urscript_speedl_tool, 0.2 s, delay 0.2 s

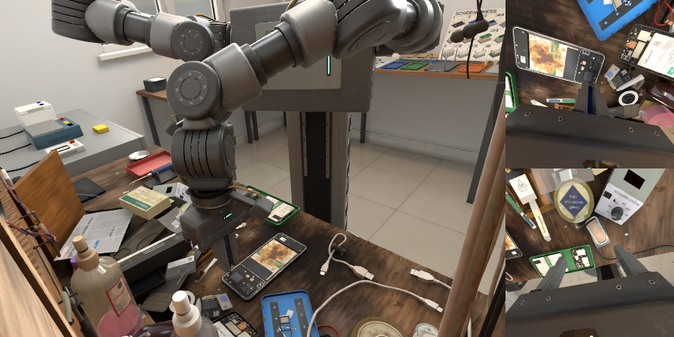R -120 333 636, 0 100 0, -69 0 73, 88. L -86 377 385, 1 100 0, -68 1 -73, 8. Base. Camera 425, -5 47 88, 99 11 0

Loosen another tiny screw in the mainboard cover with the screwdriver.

speedl(in_tool([0.000, 0.000, 0.000, 0.00, 0.00, 0.00]), a=5) # right
rq_move(51) # right
speedl(in_tool([0.007, 0.001, 0.001, -0.01, 0.01, 2.10]), a=5) # left
rq_move(255) # left
set_base([0.000, 0.000, 0.00])
